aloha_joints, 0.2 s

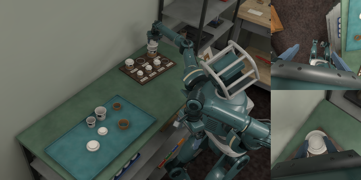R joints 83 120 -84 43 -99 70 -151, -62 -890 139, -11 -41 -90, -97 25 0, 53. L joints 156 31 -121 85 -37 105 -134, 378 176 428, 0 0 -100, 0 -100 0, 110. Torso joints 370. Base. Camera 952 791 1422, -34 -65 -67, -90 44 2
[2.729, 0.537, -2.109, 1.489, -0.651, 1.832, -2.340, 1.00, 1.441, 2.094, -1.473, 0.744, -1.731, 1.219, -2.627, 0.48, 0.370, 0.000, 0.000, 0.000]

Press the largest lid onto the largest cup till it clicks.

[2.728, 0.537, -2.109, 1.489, -0.651, 1.832, -2.340, 1.00, 1.453, 2.094, -1.493, 0.747, -1.730, 1.209, -2.622, 0.45, 0.370, 0.000, 0.000, 0.000]
